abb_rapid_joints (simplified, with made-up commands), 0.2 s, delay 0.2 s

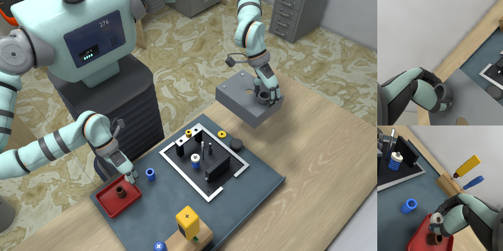R joints 45 55 -59 132 56 -104 112, 410 -157 101, 0 0 -100, 100 0 0, 22, tips 13 21 104, 18 55 105, 3 56 105. L joints 78 79 -73 109 83 -69 76, 545 290 224, -3 1 -100, -100 0 3, 32, tips 12 -17 104, 17 -61 105, 3 -62 105. Torso joints 251. Base. Camera 864 -262 877, -49 37 -79, 66 75 -5
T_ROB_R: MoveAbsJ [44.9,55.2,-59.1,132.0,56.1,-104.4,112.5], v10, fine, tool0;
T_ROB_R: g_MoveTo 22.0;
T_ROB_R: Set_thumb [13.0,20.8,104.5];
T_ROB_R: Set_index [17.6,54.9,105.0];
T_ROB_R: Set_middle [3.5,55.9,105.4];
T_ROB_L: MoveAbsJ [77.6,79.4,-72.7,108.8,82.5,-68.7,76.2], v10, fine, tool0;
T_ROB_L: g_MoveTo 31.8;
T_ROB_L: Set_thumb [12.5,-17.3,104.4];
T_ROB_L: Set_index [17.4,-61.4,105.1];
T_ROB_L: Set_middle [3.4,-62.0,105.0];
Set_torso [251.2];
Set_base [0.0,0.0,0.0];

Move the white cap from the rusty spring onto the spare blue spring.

T_ROB_R: MoveAbsJ [48.7,43.6,-61.0,127.1,58.9,-114.5,118.5], v300, fine, tool0;
T_ROB_R: g_MoveTo 7.5;
T_ROB_R: Set_thumb [13.8,31.1,102.3];
T_ROB_R: Set_index [17.1,48.6,103.2];
T_ROB_R: Set_middle [3.8,52.9,104.0];
T_ROB_L: MoveAbsJ [77.8,79.4,-72.7,108.9,82.9,-68.9,76.1], v10, fine, tool0;
T_ROB_L: g_MoveTo 17.1;
T_ROB_L: Set_thumb [15.8,-47.3,93.3];
T_ROB_L: Set_index [16.8,-41.5,99.2];
T_ROB_L: Set_middle [3.3,-52.0,102.5];
Set_base [0.2,-0.1,0.0];
